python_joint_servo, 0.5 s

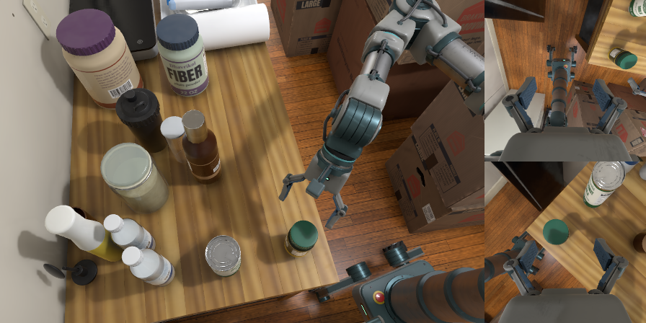R joints 51 87 -46 132 86 -62 9, 416 -311 1094, 44 31 -84, 59 -81 1, 96. L joints 113 10 -90 84 -68 96 -105, 450 -38 1223, 0 0 -100, 0 -100 0, 96. Torso joints 436. Base. Camera 604 -164 1750, -15 -41 -90, -93 36 -1
right.servo_j([0.883, 1.514, -0.799, 2.297, 1.496, -1.083, 0.159])
right.gripper.move(0.096)
left.servo_j([1.979, 0.170, -1.568, 1.460, -1.188, 1.680, -1.830])
left.gripper.move(0.096)
torso.move(0.436)
base.move(0.000, 0.000, 0.000)

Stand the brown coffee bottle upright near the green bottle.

right.servo_j([0.982, 1.523, -0.687, 2.060, 1.594, -1.266, 0.151])
